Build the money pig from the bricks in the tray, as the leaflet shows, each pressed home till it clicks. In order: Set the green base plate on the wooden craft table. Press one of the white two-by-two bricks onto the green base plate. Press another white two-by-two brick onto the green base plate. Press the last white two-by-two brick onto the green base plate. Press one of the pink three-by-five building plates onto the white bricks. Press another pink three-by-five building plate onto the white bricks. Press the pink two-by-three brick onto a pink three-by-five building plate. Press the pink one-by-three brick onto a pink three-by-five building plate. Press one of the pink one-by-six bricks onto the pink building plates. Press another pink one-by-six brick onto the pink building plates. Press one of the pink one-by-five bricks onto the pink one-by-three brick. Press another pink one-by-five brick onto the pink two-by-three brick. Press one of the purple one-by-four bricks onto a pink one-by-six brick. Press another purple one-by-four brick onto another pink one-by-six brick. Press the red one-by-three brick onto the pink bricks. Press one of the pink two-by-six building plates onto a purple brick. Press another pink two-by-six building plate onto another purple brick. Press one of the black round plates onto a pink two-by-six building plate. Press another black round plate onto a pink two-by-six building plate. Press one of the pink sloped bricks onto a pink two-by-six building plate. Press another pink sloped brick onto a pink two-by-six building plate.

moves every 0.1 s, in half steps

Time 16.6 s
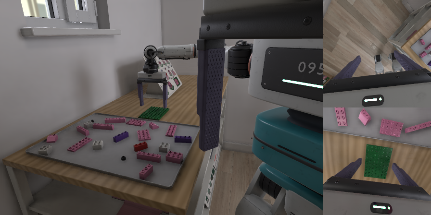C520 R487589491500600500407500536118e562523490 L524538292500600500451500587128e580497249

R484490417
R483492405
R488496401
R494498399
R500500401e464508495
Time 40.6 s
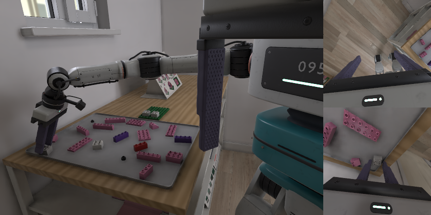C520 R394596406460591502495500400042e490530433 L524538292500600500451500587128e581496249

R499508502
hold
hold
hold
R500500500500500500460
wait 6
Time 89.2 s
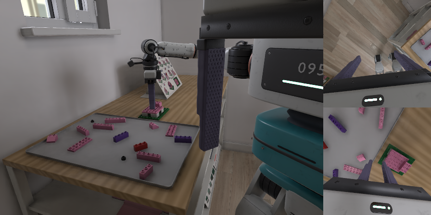C520 R488583469500600501497499600038e560526490 L524538292500600500451500587128e581496250

R496504399498472499500e460502498
R496504399497472501500e453504494
R496506399497472501500e447500492
R496506399498472499500e438498487
R496504399500470500500e432498481
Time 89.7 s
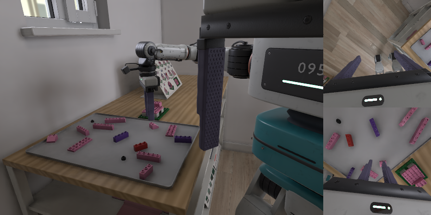C520 R487584443500600501473499596038e546526488 L524538292500600500452500587128e581496250

R499504398500470500500e428500477
R499506398498472499500
R499506398498472499500
R501504399497472501500
R501504399497472501500
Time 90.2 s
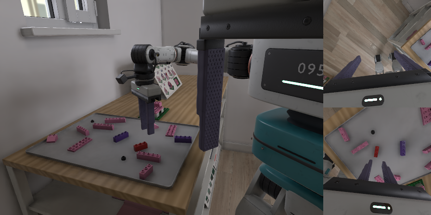C520 R486586412500600501445499584038e524525479 L524538292500600500451500587128e581496250

R501506399498472499500
R503506400498472499500e424498433
R503506400499472502500e428496428
R504508405499472502500e437498429
R505510415498472499500e448502430
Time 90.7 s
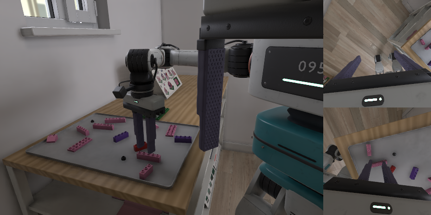C520 R487588385500600501425499566038e503525460 L524538292500600500451500587128e581496249

R503512430498474499500e460504442
R502514445497476501500e473504454
R501514462497480501500
R501514478500486500500
R500510488
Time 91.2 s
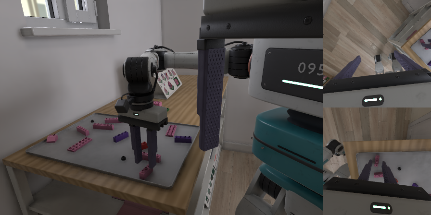C520 R487591373500600501414500551038e496526448 L524538292500600500451500587128e581496249

R500502496497498501500
hold
R501500503500500500500
hold
R500502500500500500488
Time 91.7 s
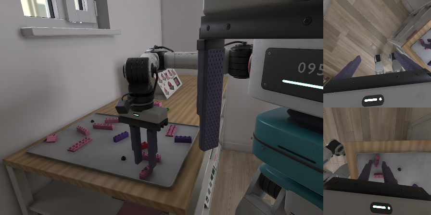C520 R487592373500600500414500550038e496527448 L524538292500600500451500587128e581496249

R500510500
R500520500
R500526500
R500526500
R500520500
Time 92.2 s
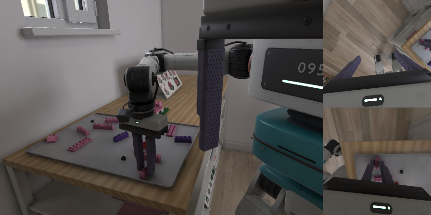C520 R487597373500600500414500550026e496529448 L524538292500600500451500587128e581496249

R500512500
hold
hold
R500500500500500500474
hold
hold
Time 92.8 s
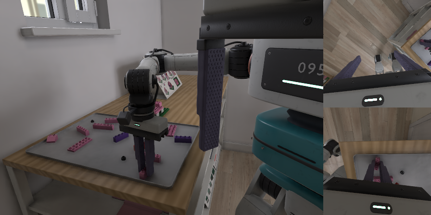C520 R487598373500600500414500550018e496529448 L524538292500600500451500587128e581496249

hold
hold
hold
R500486500
R501472503
R498468515500508500500
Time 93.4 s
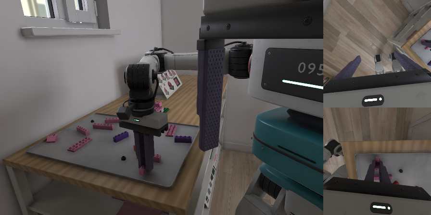C520 R487595373500600500414500550015e496528448 L524538292500600500451500587128e581496249

R498470531500518500500
R498470552500526500500
R498472571501532498500
R495480588501534498500
R496488599503534499500
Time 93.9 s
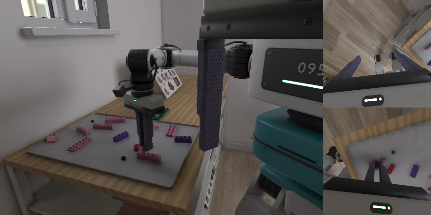C520 R487588389500600499429500570015e505526463 L524538292500600500451500587128e581496249

R495492604502534501500
R495494604500534500500
R495494604501532498500
R495494604503532499500
R495494604503534499500
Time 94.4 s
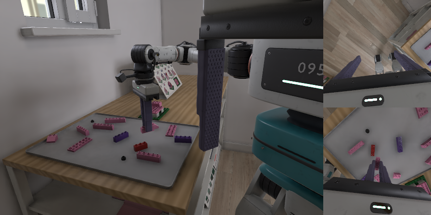C520 R486586421500600500458500591015e527525481 L524538292500600500451500587128e581496249

R495494604502534501500e576504537
R495494604502534501500e572508530 Le497504501
R495492604501534498500e565506524
R495492604501534498500e559500518
R495494604502532501500e553502512
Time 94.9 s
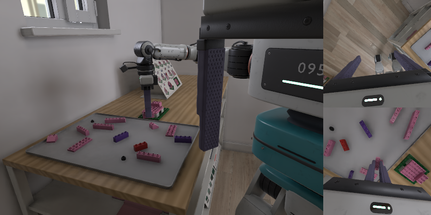C520 R485584450500600499490501599015e547526488 L524538292500600500451500587128e580497249

R494494605502532501500e545502510
R494496603502534501500e535500507
R496498595503534499500e528500504
R496500586503534499500
R497502570502532501500
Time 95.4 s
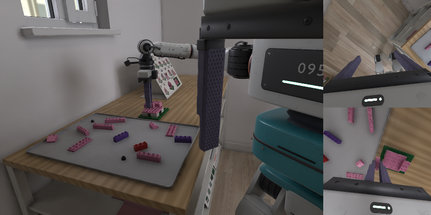C520 R484583474501600500519500598015e556526490 L524538292500600500451500587128e580497249

R497504554502528501500
R497508537502520501500
R498510524502514501500
R500506512
hold
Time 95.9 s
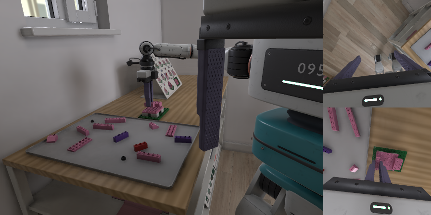C520 R484585484500600500536500593015e558526490 L524538292500600500451500587128e580497249

R500500500500500500500
hold
R500502500
R498510499
R498518499
R498522499
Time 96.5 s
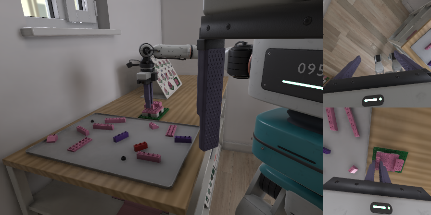C520 R483587484500600500536500593015e558525490 L524538292500600500451500587128e580497250

R500520500
R500512500e502506501
R500510500e499506502
R500516500e499504502
R500524500e500502500
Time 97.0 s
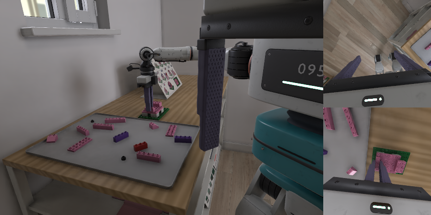C520 R483591484500600500536500593015e558526490 L524538292500600500451500587128e580497250

R500520500 Le503494499
hold
R500510500
R500504500e500506500
Re499508497
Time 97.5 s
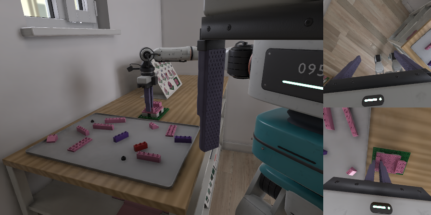C520 R483591484500600500536500593015e558526490 L524538292500600500451500587128e581497250

hold
hold
hold
R500500500
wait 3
R500500500500500500514
R500500500500500500511
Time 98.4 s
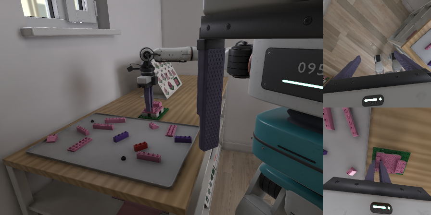C520 R483591484500600500536500593015e558527490 L524538292500600500451500587128e581496249

hold
hold
hold
R500482500
R500462500
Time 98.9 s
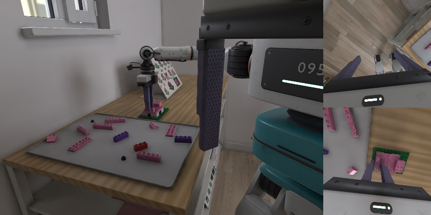C520 R483589484500600500536500593026e558526490 L524538292500600500451500587128e581496249

R487462495500496500500
R468474488500490500500
R445486480499484497500
R429492475501480498500
R416502470500478500500
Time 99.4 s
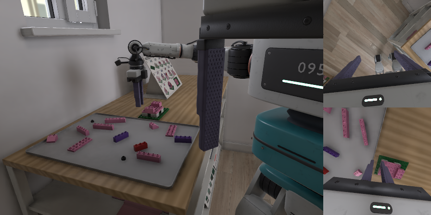C520 R470583479501600500523500597026e546525488 L524538292500600500452500587128e581496249

R404514465499478502500
R409520466502478501500
R419522469502478501500
R431522476501478503500
R446522482501480503500
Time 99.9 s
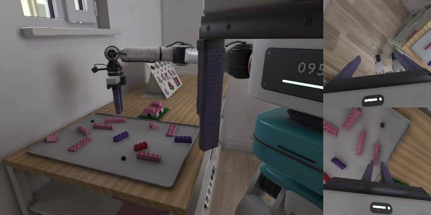C520 R449588471501600500504500600026e523525478 L524538292500600500451500587128e581496249

R463518488501486503500
R476516493501490503500
R488510497
R496504500500498500500
R500500500
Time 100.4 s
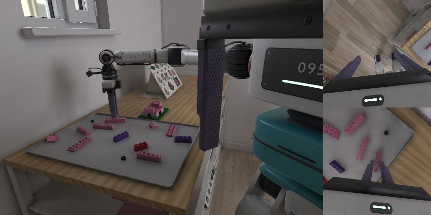C520 R443592470500600500495500600026e518526475 L524538292500600500451500587128e581496249

hold
hold
R500508500
R500520500
R500526500
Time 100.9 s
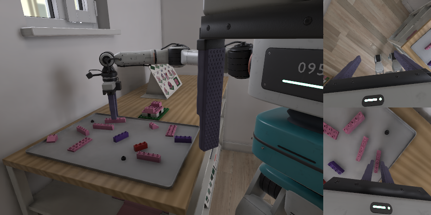C520 R443594469500600500496500600026e518526475 L524538292500600500451500587128e581496249

R500526500
R500520500
R500512500
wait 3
R500500500500500500475
hold
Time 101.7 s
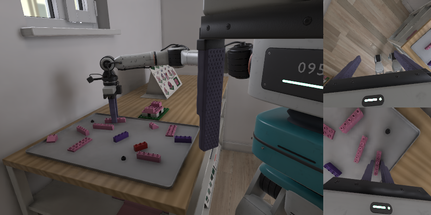C520 R443598469500600500496500600026e518527475 L524538292500600500451500587128e581496249

hold
hold
hold
hold
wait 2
R500486500
